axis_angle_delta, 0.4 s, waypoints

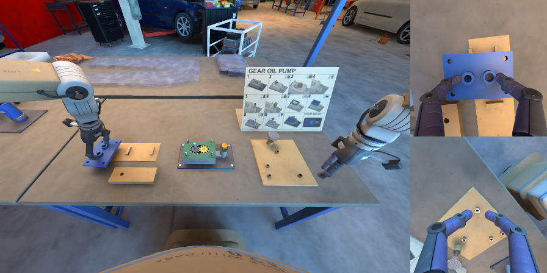R 327 -393 104, 0 0 -100, -70 72 0, 21, tips 0 -19 146, 0 19 147. L 440 426 65, 1 30 -95, 100 -7 -1, 57, tips 0 37 146, 0 -36 147. Base. Head 0 48. Camera 107 0 517, 67 0 -75, 0 -100 0

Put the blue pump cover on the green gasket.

right position: 0.0 0.0 0.0; rotation: 1.00 -0.09 -0.01 0.1; gripper: 2.1; index: 0.0 0.0 0.0
left position: 0.2 -12.4 6.8; rotation: -0.13 0.06 -0.99 26.7; gripper: 4.2; thumb: 0.0 -1.2 -0.2; index: 0.0 1.7 -0.4
